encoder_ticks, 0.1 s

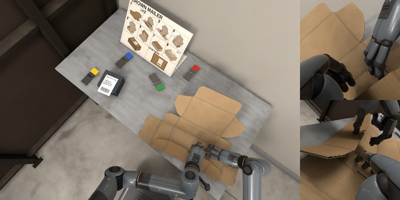R joints 28 36 -22 90 76 -87 -64, 551 -185 804, 2 -3 -100, -5 100 -3, 96, tips 17 -37 107, 32 130 106, 6 129 108, -21 131 104. L joints 24 13 -58 106 -18 -87 67, 511 -44 854, 21 1 -98, -98 -4 -21, 37, tips 14 -16 124, 26 -70 124, 6 -70 124, -13 -40 67. Torso joints 630. Base. Camera 359 163 1827, 28 14 -95, 49 -87 1
2364,2457,1803,3077,2908,1062,1319,96,17,-37,107,32,130,106,6,129,108,-21,131,104,2324,2196,1385,3252,1845,1054,2816,37,14,-16,124,26,-70,124,6,-70,124,-13,-40,67,630,0,0,2048

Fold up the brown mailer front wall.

2382,2449,1775,3050,2885,1060,1326,96,18,-37,106,32,130,106,6,129,111,-21,131,104,2323,2199,1382,3198,1843,1101,2835,24,18,-29,123,25,-71,124,6,-70,124,-13,-40,67,628,0,0,2048
